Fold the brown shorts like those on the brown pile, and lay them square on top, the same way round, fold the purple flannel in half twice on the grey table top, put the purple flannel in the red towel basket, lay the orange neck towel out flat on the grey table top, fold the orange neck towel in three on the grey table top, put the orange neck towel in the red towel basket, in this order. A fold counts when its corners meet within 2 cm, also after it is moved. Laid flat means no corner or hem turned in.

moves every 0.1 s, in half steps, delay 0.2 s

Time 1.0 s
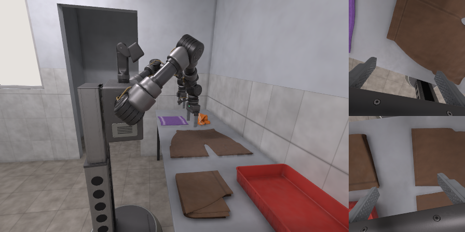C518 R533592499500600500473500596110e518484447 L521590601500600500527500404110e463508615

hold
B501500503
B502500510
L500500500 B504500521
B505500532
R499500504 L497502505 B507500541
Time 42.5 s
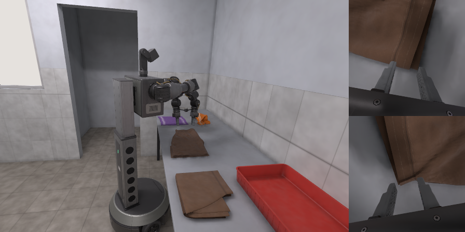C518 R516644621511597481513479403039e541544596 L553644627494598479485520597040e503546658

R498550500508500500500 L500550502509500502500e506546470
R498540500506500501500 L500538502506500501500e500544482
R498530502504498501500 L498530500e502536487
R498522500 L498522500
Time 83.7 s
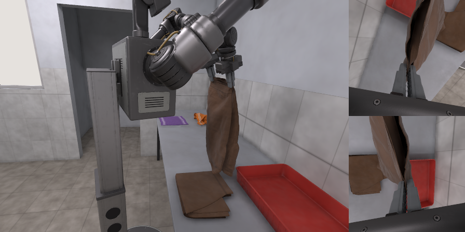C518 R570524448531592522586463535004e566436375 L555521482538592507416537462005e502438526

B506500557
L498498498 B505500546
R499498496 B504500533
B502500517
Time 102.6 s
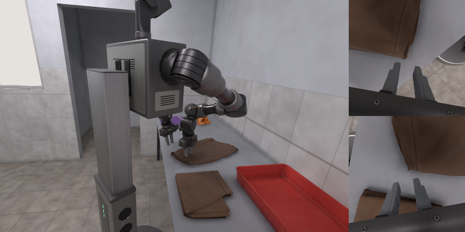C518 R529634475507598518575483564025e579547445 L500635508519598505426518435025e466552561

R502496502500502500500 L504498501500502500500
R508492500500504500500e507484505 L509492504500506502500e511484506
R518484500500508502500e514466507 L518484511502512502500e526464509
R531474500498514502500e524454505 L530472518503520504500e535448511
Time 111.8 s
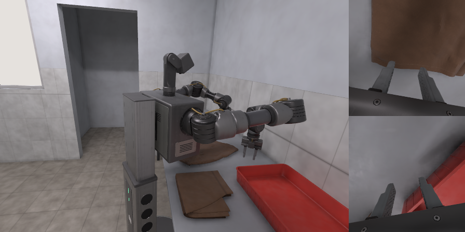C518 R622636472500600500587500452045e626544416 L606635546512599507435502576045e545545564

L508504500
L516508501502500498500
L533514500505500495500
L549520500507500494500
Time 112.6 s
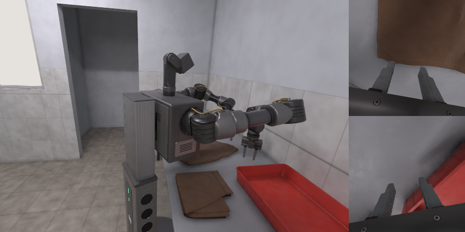C518 R622636472500600500587500452045e626544416 L616640546515598512435501576045e550549557

L569530498508498490500
L561526500509500492500
L545520501507500494500
L531512500505500495500
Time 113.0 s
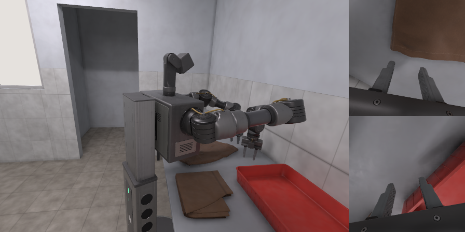C518 R622636472500600500587500452045e626544416 L630646546521596517434501576045e557558542

hold
hold
L500500502
hold
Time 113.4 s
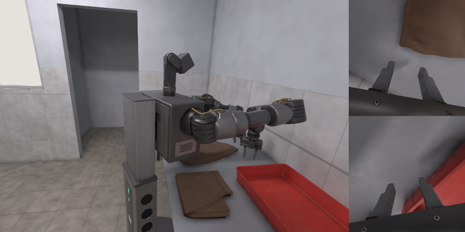C518 R622636472500600500587500452045e626544416 L635648546523595520435500576045e560564532

hold
hold
L492504489498500502500
L483506479497500505500
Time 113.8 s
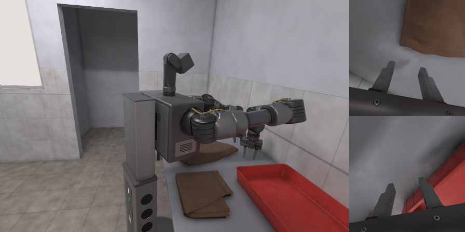C518 R622636472500600500587500452045e626544416 L636649546523595520435500576045e560565532

L475510468495500505500
L474514462495500505493
L474518464493500507500
L478520474493500507500
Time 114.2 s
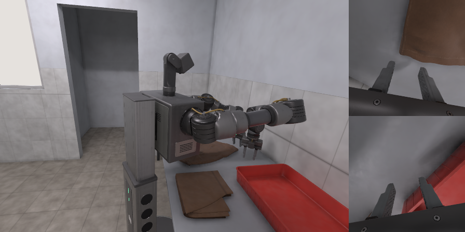C518 R622636472500600500587500452045e626544416 L632650542521596518435500576045e560564533

L485522485495500505500
L490522490
L495522495
L495522497
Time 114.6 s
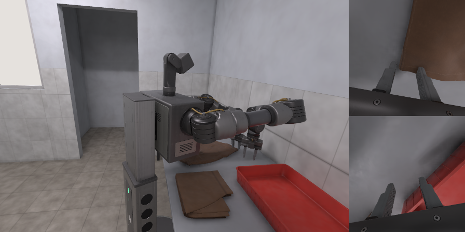C518 R622636472500600500587500452045e626544416 L629654537517597515435500576038e559565534

L498520498
L498516498
hold
hold
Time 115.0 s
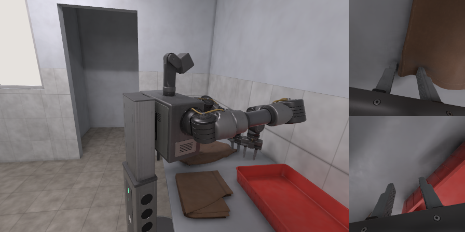C518 R622636472500600500587500452045e626544416 L628658536517597514435500576038e559567534

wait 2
L498504500500500500492
L496504503500500500485
L497504505
L497502505498500500490
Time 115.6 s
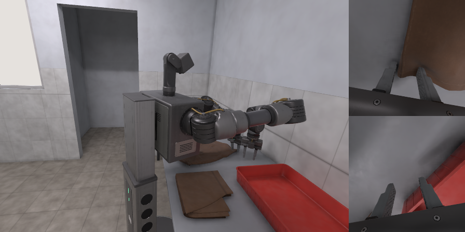C518 R622636472500600500587500452045e626544416 L628658536517597515435500576035e559568534

L497504505
L497504505500500500495
L497504505
L497504505500500500495
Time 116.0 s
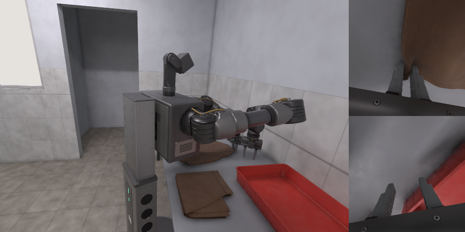C518 R622636472500600500587500452045e626544416 L627658537517598514435500576013e559568535

L495504505
L495504505
hold
hold
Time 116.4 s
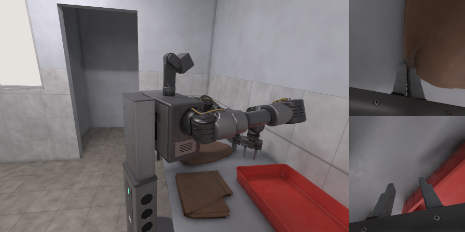C518 R622636472500600500587500452045e626544416 L626658538517597515435500576004e559567536

hold
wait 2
L497496505
R500498500 L495486505
R498494502 L491468508
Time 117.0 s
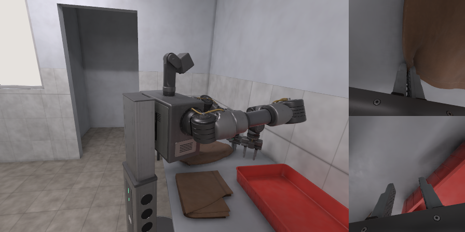C518 R622636472500600500587500452045e626544416 L626658538517597515435500576004e558567537

R499492504e497484505 L487452509
R497492507e495478507 L480438514
R498492509e494478511 L475434517
R498494511e496486509 L474434522
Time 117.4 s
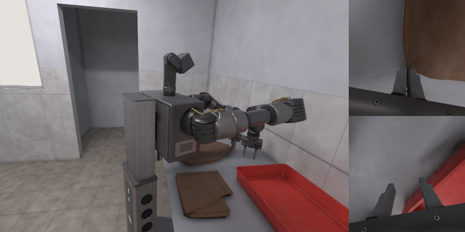C518 R622635472500600500587500452045e626543416 L624652540517597515435500576004e557563541

R499496516502502500500 L472436524
R503498526504506497500 L469438527
R508500541507510493500 L465440528496500503500
R512500559508510490500 L460442533
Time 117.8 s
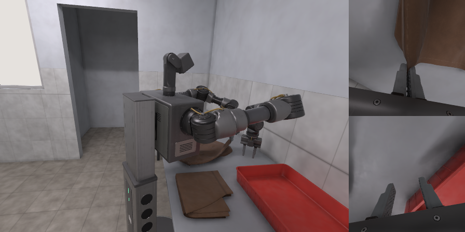C518 R622634475500600500587500451045e625540418 L619639544517597515435500576004e554552551

R515502573509512492500 L457442537496500503500e466450546
R517500586509512492500 L455446540498500502500
R518502590509512492500 L455450540497500505500e459448541
R515502593508512490500 L453456542e457448539
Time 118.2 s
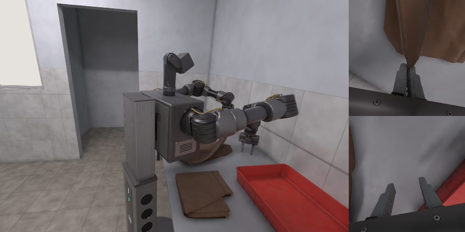C518 R625634486505600505583498444045e624541425 L611628550516598513435500576004e547543561

R510504590508512490500 L451460542496500503500
R501504586509510492500 L453470540496500501500
R496502580509510494500 L453476540494500501500
R493506575507510494500 L455482540492502500500
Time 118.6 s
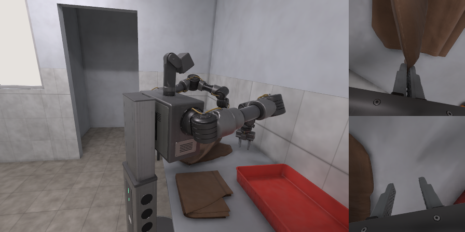C518 R627635504511599510578497438045e619543439 L602619558514598511435501576004e539533569

R490508573507512496500 L455484540489502498500
R488510574505512497500 L455486540487502496500
R489512576505510497500 L453486542487500496500
R486516574505510497500 L453488542489500496500
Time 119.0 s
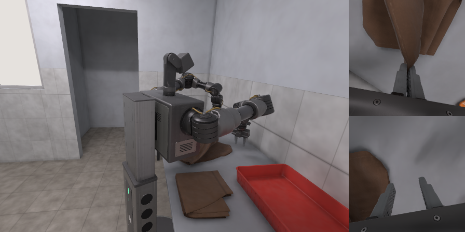C518 R626636519515598513573498432045e613547451 L593616566515599506435506576004e528531579

R488516572507510496500 L453490542489500496500
R489514566507510496500 L459492537489502496500
R489514557505508497500 L464494532491502498500e447500531
R490510541504506497500 L472498524493500497500e463498520
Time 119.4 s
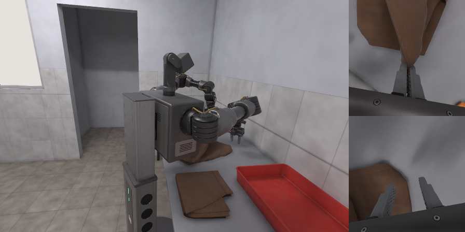C518 R623639533517597516569500427045e605552463 L584614574518598498436513575004e516532589

R493508526502504498500 L483498516496500499500
R498502511 L491500506
R501500504
hold
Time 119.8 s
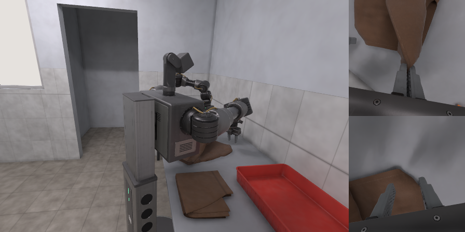C518 R621641541520597517566500424045e598555471 L579613579519598494436517575004e507532593

hold
hold
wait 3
R492506489500500502500
R484516481498500502495
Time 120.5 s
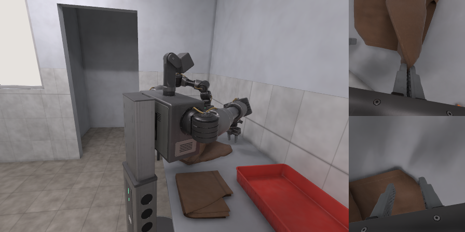C518 R622641541520597517566500425045e597556472 L579614579519598494436517575004e507532594

R475526468497500505500
R472534461495500505500
R471536459495500507500
R472536465495500507494
